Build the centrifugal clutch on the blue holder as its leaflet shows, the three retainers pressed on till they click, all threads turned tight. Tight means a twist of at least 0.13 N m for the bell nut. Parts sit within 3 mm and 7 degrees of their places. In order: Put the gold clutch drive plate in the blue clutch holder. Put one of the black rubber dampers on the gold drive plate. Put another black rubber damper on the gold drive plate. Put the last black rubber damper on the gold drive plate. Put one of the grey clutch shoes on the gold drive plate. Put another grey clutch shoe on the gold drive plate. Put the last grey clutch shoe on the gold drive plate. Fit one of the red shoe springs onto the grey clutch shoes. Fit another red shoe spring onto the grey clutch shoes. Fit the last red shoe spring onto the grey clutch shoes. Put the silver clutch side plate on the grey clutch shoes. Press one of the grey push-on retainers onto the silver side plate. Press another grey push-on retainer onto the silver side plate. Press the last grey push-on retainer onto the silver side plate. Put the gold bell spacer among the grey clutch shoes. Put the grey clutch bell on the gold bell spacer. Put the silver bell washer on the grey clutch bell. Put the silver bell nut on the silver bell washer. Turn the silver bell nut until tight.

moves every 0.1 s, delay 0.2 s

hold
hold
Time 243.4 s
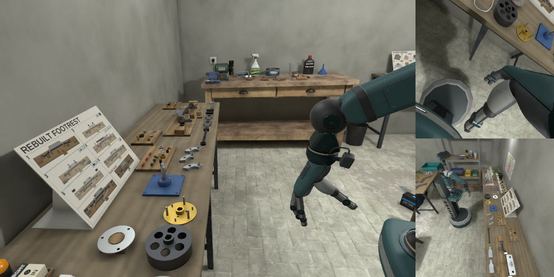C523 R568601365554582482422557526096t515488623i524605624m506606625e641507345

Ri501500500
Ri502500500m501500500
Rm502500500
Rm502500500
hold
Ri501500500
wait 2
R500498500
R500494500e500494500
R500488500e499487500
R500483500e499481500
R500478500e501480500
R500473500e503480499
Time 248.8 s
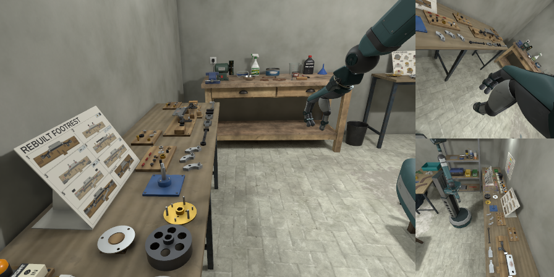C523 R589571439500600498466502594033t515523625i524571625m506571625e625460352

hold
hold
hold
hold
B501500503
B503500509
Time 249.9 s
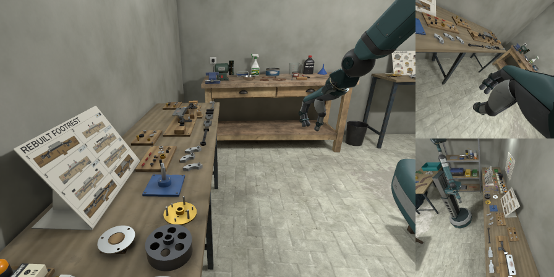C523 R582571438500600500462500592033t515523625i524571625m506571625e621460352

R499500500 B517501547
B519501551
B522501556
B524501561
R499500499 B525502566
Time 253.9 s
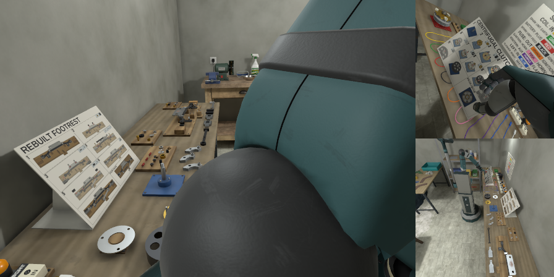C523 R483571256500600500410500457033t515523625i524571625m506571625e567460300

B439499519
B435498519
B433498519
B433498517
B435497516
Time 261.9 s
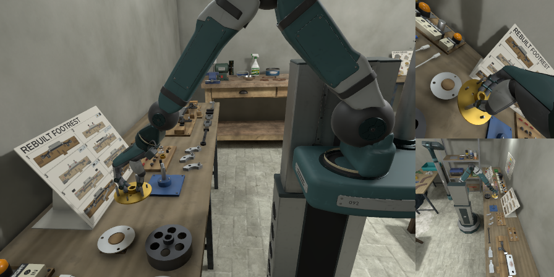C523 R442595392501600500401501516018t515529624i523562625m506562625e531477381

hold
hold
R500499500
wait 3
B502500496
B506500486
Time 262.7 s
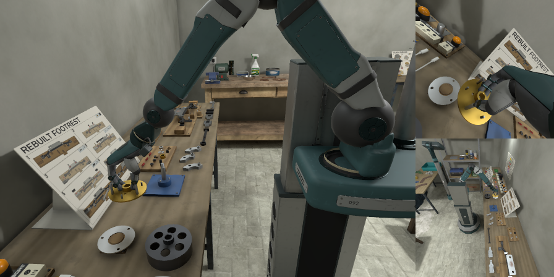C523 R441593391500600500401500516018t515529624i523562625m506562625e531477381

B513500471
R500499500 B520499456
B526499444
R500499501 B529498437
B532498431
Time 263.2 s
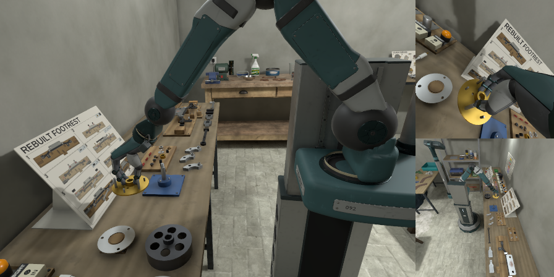C523 R441593401500600500404500528018t515529624i523562625m506562625e529477379

B533498429
B532498431
B529498436
B525499446
B519499458
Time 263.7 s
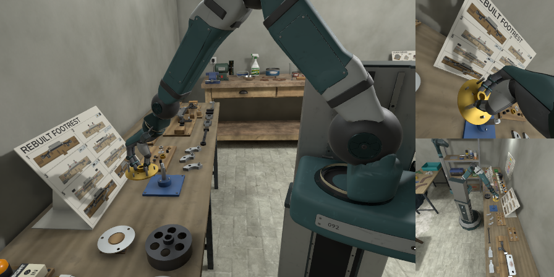C523 R446593421500600500414500552018t515529624i523562625m506562625e525477377

B513499471
R500499500 B506500485
R500499499 B496500497
B486500500
B482500499
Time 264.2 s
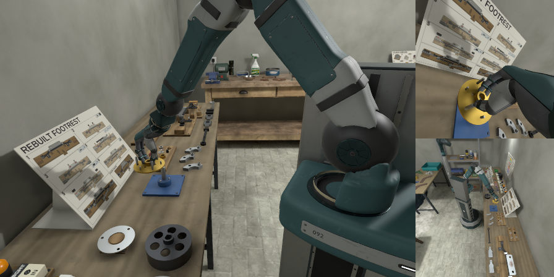C523 R448593427500600500419500559018t515529624i523562625m506562625e523477377

B488500498
hold
hold
hold
hold
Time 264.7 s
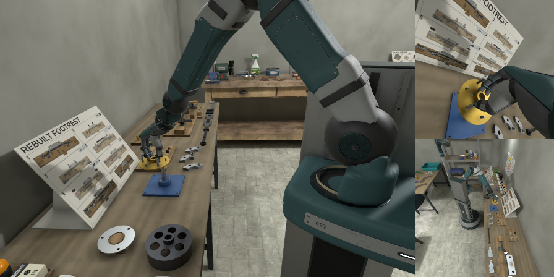C523 R451593431500600500419500559018t515529624i523562625m506562625e526477381

hold
hold
hold
hold
R505499508500502500500
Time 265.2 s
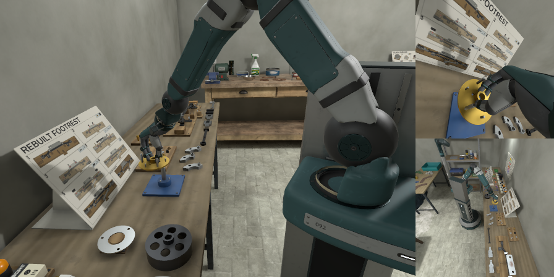C523 R451593432500600500419500559018t515529624i523562625m506562625e526477381

R509499515500503500500
R511503518501504500500
R510506517501504501500
R507507512
R504506506
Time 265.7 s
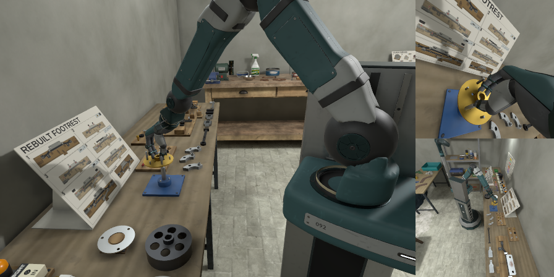C523 R455595439499600501423499563018t515529624i523562625m506562625e527479384

R502503503
hold
Rt502525492
hold
hold
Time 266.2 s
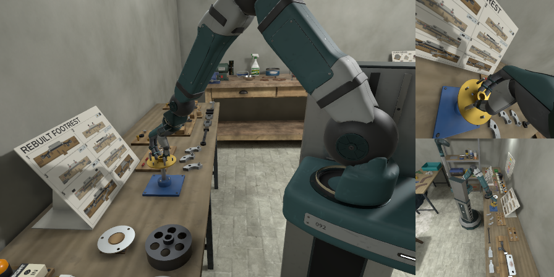C523 R456597440499600501423498564018t515529624i523562625m506562625e526480386

hold
hold
R501500500499501500500
R501501500
R500506500
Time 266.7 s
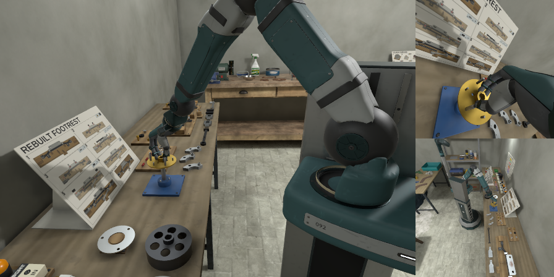C523 R456597440499600501423499564018t514529624i523562625m506562625e526480386

R500511500
R500516500
R501520500
R501522500
R500522500
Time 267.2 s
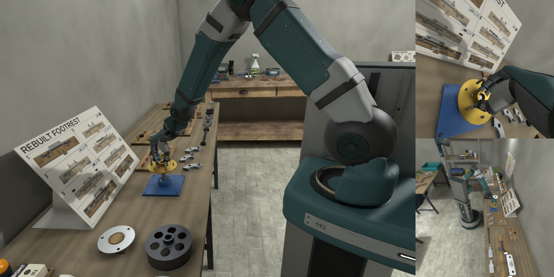C523 R456604440499600500424499565018t514529624i523562625m506562625e523483389

R500519500
R501515500
R501511500
R500507500
R500504500
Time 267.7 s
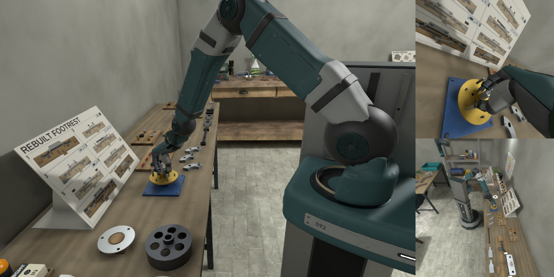C523 R456614440499600501424499565018t514529624i523562625m506562625e519489392

hold
hold
Rt502519494i499490497m500491496
Rt501507498i500497499m500497499
R500500500t500499500i500501500m500501500
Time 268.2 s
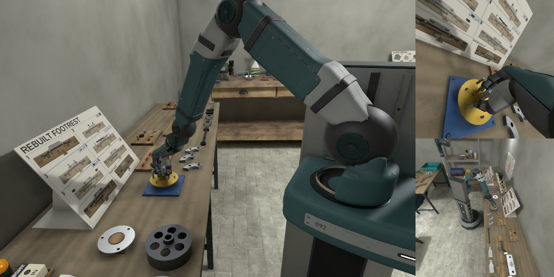C523 R456615440499600500424499565018t514529624i523562625m506562625e518490392

Rt500497500i499503500m500503500
Rt500495500i499505500m500505500
Rt500495500i500507500m500507500
Rt501497500i500505500m500505500
Rt501500500
hold
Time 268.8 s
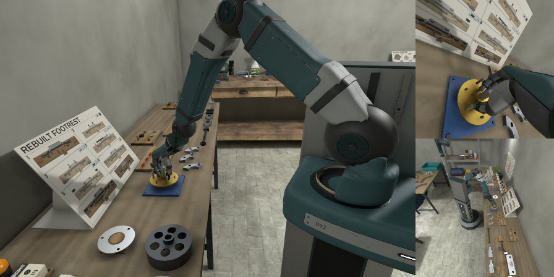C523 R456615440499600501424499565031t514523624i524569625m506569626e518490393

hold
R501493500m501499500
R500487500
R500485500
R500486500
R500491500
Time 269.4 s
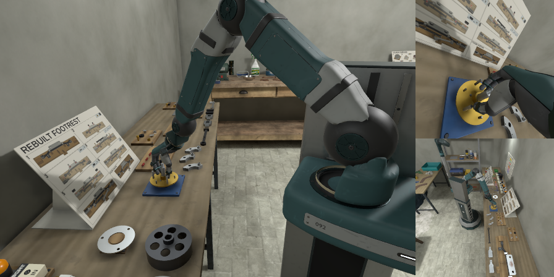C523 R456613440499600501424499565031t515524624i523570625m507570626e519488392

hold
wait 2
Rt500496501i500505501m499497498
Rt500486502i498517502m498483486
Rt500474501i495525501m499476469
Rt500470498i493527498m500478459
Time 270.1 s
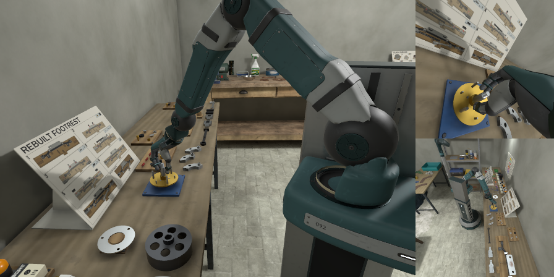C523 R456609440499600501424499565033t515522625i523573626m506568624e521486390

Rt500477496i494520496m501488463
Rm501496481
hold
Rt500498500m500501496
hold
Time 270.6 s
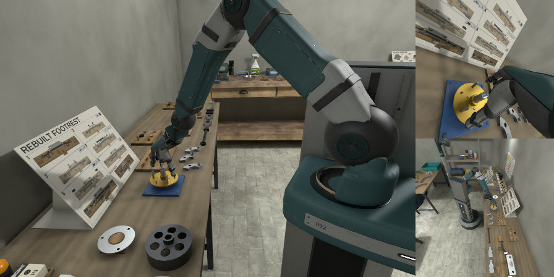C523 R456609440499600501424499565069t515490623i516604624m506543578e521486390

Rt500504501i499496501
R500498508500501500500t500517502i499482502
R499495519500503500500
R498492531500504500500t500513500i500487500
R497491539500505499500t500510500i500490500
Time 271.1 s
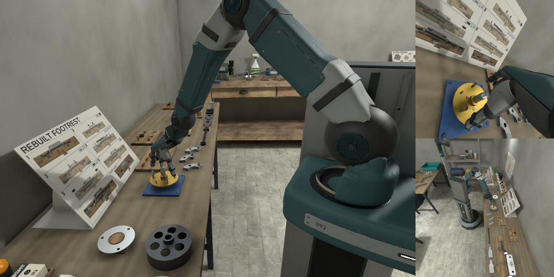C523 R456608443499600501424499566057t515497625i515595626m506544574e521486391

R497492544500505500500t500511500i500489500
R497494546500505500500t500513500i500488500
R498497546500505500500t500511500i500488500
R498500546500505500500t500509500i500488500
R498503545500505500500t500509500i500492500
